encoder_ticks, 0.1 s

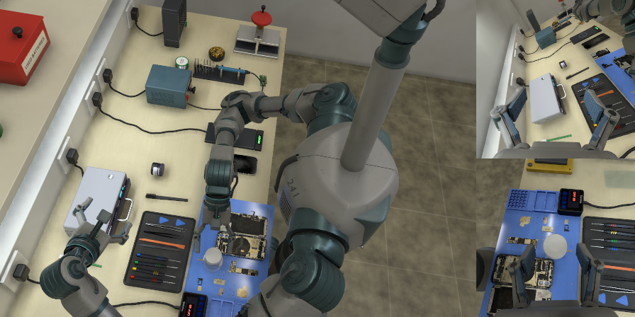R joints 56 20 -76 128 -118 72 -6, 264 111 78, -13 60 -79, 97 23 2, 72. L joints 47 37 -18 99 -77 87 -73, 516 153 232, 4 -88 -48, -91 17 -38, 96. Torso joints 284. Camera 191 540 1165, 6 -56 -83, -97 -23 9
2690,2281,1182,3505,706,2868,1978,72,2585,2468,1845,3170,1166,3043,1219,96,284

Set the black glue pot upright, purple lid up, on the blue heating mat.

2761,2285,1197,3521,770,2925,1934,72,2585,2468,1844,3169,1166,3043,1219,96,284
